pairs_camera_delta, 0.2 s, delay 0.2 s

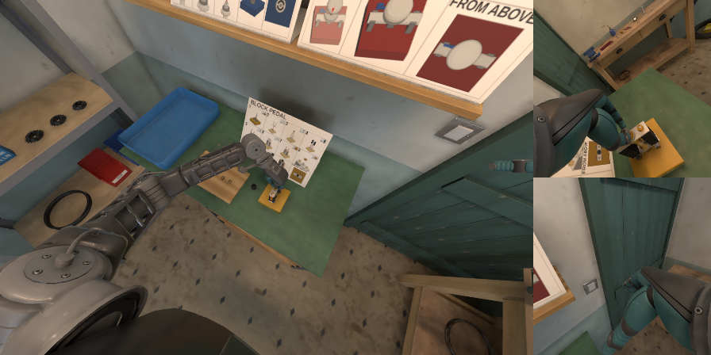R 415 -17 269, 0 -15 99, 100 1 0, 96, tips 15 -12 123, 21 106 124, 4 106 125, -13 107 122. L 38 35 750, 0 43 90, -87 -44 21, 2, tips 16 -35 124, 16 -60 125, 7 -45 63, -10 -44 55. Base. Head 31 64. Camera 847, 0 -44 -90

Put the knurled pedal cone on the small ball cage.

R: position x=+0 y=+0 z=+0 | L: position x=-1 y=+3 z=+8 rotation rx=+0.4 ry=-0.2 rz=-0.5 grip=-2 thumb thumb_x=+0 thumb_y=-8 thumb_z=-3 index index_x=+1 index_y=+8 index_z=-3 middle middle_x=+0 middle_y=+0 middle_z=+0 ring ring_x=+0 ring_y=+0 ring_z=+0
